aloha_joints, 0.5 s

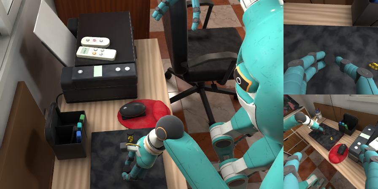R joints -8 108 71 139 114 -49 119, 373 -141 355, 47 62 -62, 69 -70 -17, 126, tips 0 -75 146, 12 74 147, -12 74 147. L joints 65 61 -32 118 -129 91 -34, 555 225 90, 47 -2 -88, -3 -100 0, 19, tips 0 18 146, 12 -20 147, -12 -18 147. Torso joints 388. Camera 550 596 883, -6 -64 -77, -100 9 0
[1.142, 1.073, -0.556, 2.067, -2.244, 1.590, -0.601, 0.15, 0.000, 0.018, 0.146, 0.012, -0.020, 0.147, -0.012, -0.018, 0.147, -0.148, 1.881, 1.247, 2.429, 1.998, -0.860, 2.085, 1.00, 0.000, -0.075, 0.146, 0.012, 0.074, 0.147, -0.012, 0.074, 0.147, 0.388]

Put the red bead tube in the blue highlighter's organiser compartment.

[1.177, 1.068, -0.551, 2.061, -2.222, 1.617, -0.600, 0.01, 0.000, 0.005, 0.141, 0.012, -0.011, 0.144, -0.012, -0.011, 0.144, -0.148, 1.881, 1.247, 2.429, 1.998, -0.861, 2.084, 1.00, 0.000, -0.075, 0.146, 0.012, 0.074, 0.147, -0.012, 0.074, 0.147, 0.388]
